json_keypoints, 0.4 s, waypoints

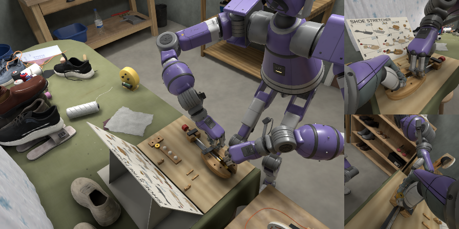R 441 -45 800, 0 3 -100, -3 100 3, 12, tips 14 33 124, 24 60 125, 6 60 124, -10 42 59. L 458 34 802, -11 -48 -87, -88 45 -14, 0, tips 15 -42 124, 22 -51 126, 4 -49 125, -11 -47 119. Base. Camera 1008 325 1595, -50 -53 -68, -67 74 -8
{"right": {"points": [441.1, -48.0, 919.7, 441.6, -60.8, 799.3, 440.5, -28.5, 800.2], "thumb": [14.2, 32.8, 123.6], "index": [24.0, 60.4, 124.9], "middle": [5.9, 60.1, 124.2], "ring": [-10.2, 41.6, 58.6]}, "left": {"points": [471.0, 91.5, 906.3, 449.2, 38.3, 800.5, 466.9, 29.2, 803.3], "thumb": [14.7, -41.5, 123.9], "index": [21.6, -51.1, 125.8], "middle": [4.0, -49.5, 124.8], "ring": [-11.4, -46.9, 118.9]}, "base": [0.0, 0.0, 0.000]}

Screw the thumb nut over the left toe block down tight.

{"right": {"points": [439.1, -46.8, 919.7, 435.0, -52.4, 799.5, 446.3, -35.1, 800.1], "thumb": [17.1, 48.8, 118.5], "index": [22.1, 51.9, 121.9], "middle": [5.4, 53.2, 121.2], "ring": [-10.1, 42.4, 56.4]}, "left": {"points": [470.7, 92.6, 898.1, 447.3, 39.4, 792.6, 464.9, 30.3, 795.1], "thumb": [15.4, -45.4, 122.8], "index": [20.9, -48.3, 124.6], "middle": [3.9, -49.8, 124.4], "ring": [-12.2, -51.6, 121.7]}, "base": [-0.3, 0.4, 0.000]}
